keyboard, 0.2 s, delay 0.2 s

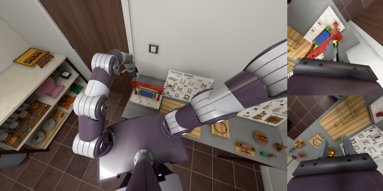R 419 572 168, -1 100 0, -73 -1 68, 46. L -85 670 509, 9 100 4, -35 0 94, 15. Base. Camera 984, 0 89 46, 100 0 0

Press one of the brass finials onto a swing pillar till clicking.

L> r1 x14
